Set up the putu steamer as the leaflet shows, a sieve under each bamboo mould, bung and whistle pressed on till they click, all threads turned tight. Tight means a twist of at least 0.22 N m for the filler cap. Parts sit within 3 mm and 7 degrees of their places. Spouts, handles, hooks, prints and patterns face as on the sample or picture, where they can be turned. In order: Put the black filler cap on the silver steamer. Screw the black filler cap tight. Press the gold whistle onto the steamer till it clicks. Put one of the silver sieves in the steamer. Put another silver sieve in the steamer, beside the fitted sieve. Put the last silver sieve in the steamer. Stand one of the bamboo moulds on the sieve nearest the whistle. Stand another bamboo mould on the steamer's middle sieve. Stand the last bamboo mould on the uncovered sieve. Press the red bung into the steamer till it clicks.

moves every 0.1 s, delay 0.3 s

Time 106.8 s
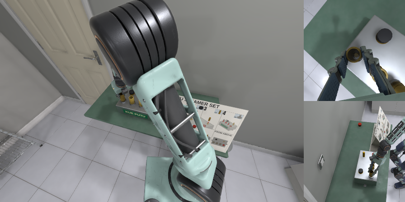C550 R443631376473590535580501560035e493514289

R500506500
R499506500
R500505500
hold
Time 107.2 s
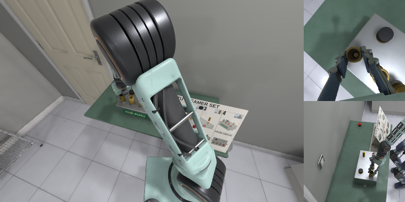C550 R443634375473590535580500560035e492515290

hold
R500500500
hold
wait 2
R500500500500500500513
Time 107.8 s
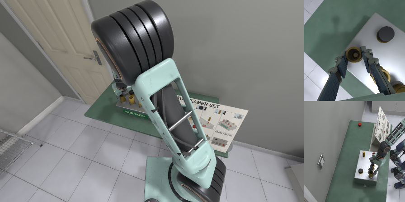C550 R443635376473590535580500560035e492515291

hold
hold
hold
R500495500
R499481500500501500500
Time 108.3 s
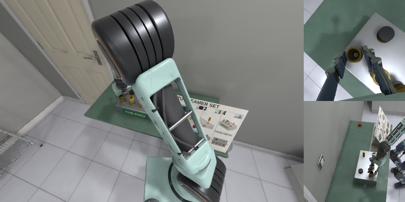C550 R443635376473590535580501560048e492515291

R501466501500503500500
R504454502500504499500e503489475
R513458505500506499503e505490478
R530477511500508500500e509492490
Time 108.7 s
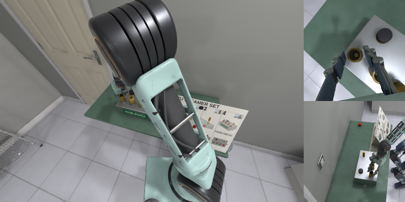C550 R443629376474590535581501559048e492514289

R545495517500510500500
R551507519500510500500
R551511519500510500500
R551512518500510499500
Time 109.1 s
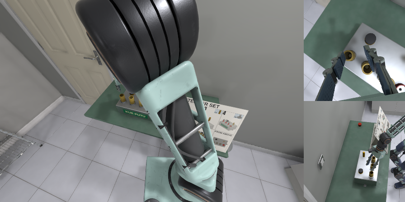C550 R452615379478590538586500550051e495510281

R550512517500510499504
R551512518500510500500
R551511518499510500505
R551511518499510499500
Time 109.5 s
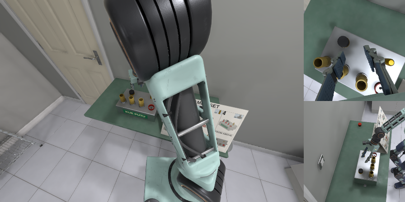C550 R474620387484590540593500537051e500509285

R551511518500510499500
R550511518500510500500
R551511518500510500503
R550512518500510499500
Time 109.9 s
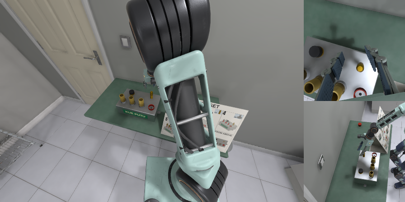C550 R497625395490591541597500523056e503511293

R550512516500510499500
R551511514500511500500
R552511508500510500500
R552511498501510500500
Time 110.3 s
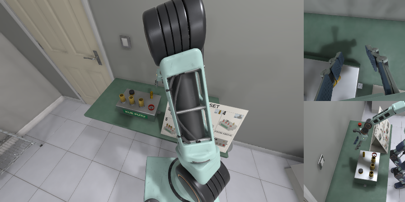C550 R519630403497591542600500508059e508515302

R552512490501510500503
R552511486500510499500
R551511484499510499504
R550511484500510500500
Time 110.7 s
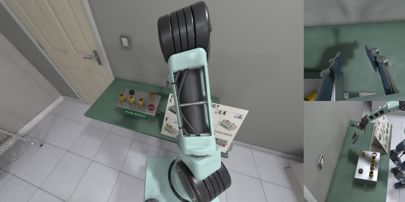C550 R541635405503591542600501492059e514518310

R551511484500510500500
R551511484500510500500
R550512484499510500500
R551512484499510500500
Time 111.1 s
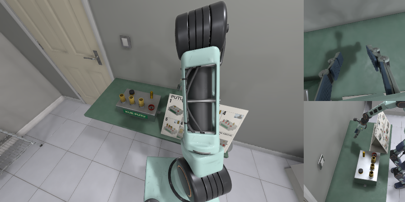C550 R564640398509591541597501477063e523518312

R551511484500510500503
R552511484500511500500
R550511484500510499500
R551511485500510499500
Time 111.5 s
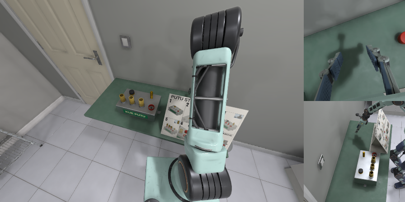C550 R586645391514591539593501463063e534520316

R550511484499510500500
R547511485499509500500
R539512488500508500500
R526512492
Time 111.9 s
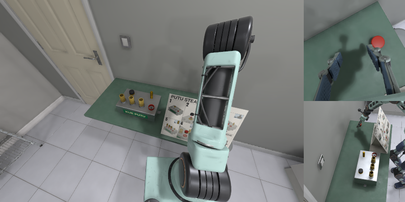C550 R609650384520591536586501449066e544524319

R513509496500503499500
R505505498
hold
hold
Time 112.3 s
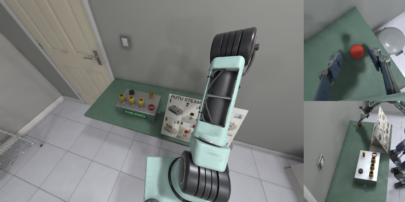C550 R623655380523591533581501441066e553530322

hold
R499510500500500500494
R500520500500500500489
R501520500
R500513500
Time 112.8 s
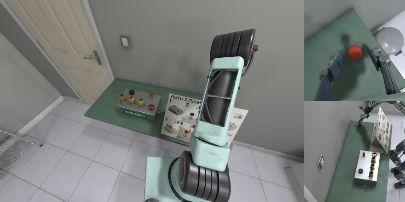C550 R624656380524591533580500440066e554531323

R500506500
R500502500
hold
R500499500500500500473
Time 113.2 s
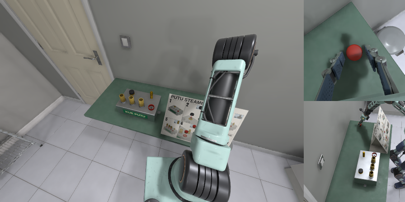C550 R624663380524591533580500440055e558534324

hold
R500500500
hold
hold
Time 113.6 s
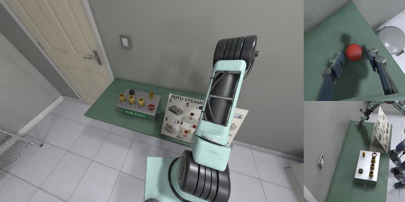C550 R624664380524591533580500440055e558534324

hold
hold
hold
R494485501500498500500
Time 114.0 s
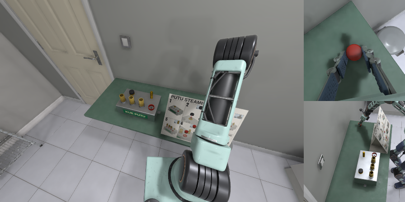C550 R624664380524591533580500440039e558534324

R486469501500496500500
R475462501500494500500
R465465503500491500500
R461467504500490500500
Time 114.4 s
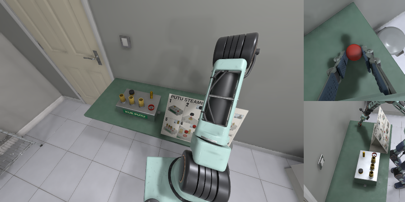C550 R622659380524591534581500442038e557533323

R459467504499489500500
R459468503499489500500
R459467504500490501500
R458467504500489501500
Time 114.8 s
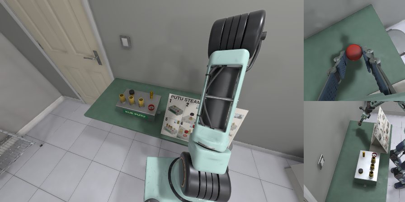C550 R607644381519591537588500453038e546521316

R459467504499489500500
R459468504499489500500
R459468504500489501500e489485471
R459467504500489501500e493486470
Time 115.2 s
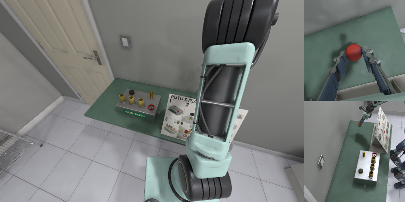C550 R589629383513591539595500469038e535512305

R459466504500489500500
R459467504500489500500
R458469503500489501500
R456476498500489501500
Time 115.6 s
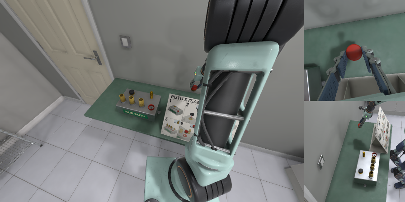C550 R571615384507591541599500484038e529506293

R452485493500488500500
R452499486500488500500
R454510480499489501500
R454514478499489501500
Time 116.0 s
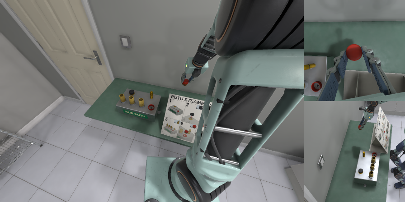C550 R552603384500591541600500501038e527502281

R453515477500489501500
R454515478500489501500
R454515478500489500500
R454514478500489500500
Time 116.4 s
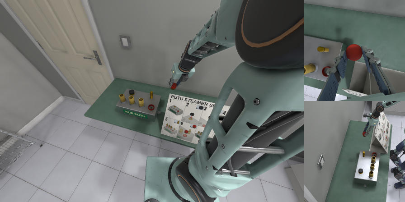C550 R532607375493591540598500518038e529499272

R454515477499489501500
R457519478499489501500
R462525481500490501500
R474533487500493500500
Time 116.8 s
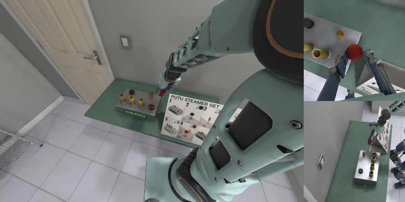C550 R511613366487591539594499534038e530499267

R488537494500496500500
R498531498
R502520499500499501500
R501508499
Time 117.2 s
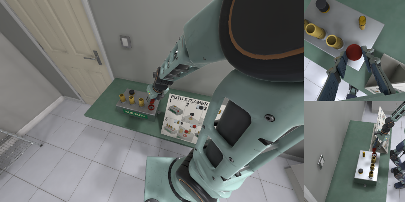C550 R497626359482591537589500545038e525499271

hold
R500500500
hold
hold
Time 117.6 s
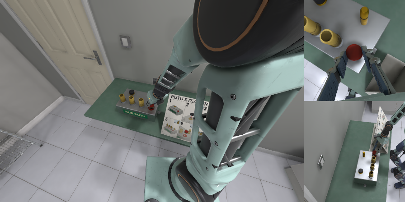C550 R498633358480591536589500546038e522501278

hold
R500502500
R500504500
R500506500
R500506500499500500500
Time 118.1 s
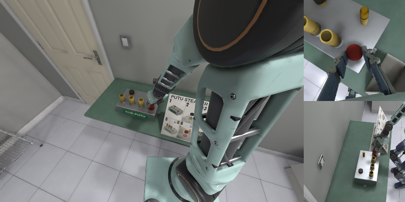C550 R498633358480591536589500546038e522501278

R500505500
R500505500
R500506500
R500506500
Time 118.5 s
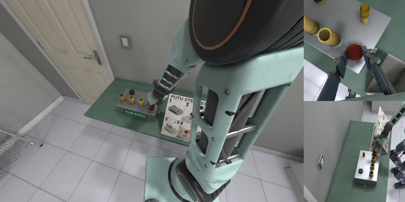C550 R497636358480591536589501547038e521502281

R500505500
R500505500
R500507499
R500509499
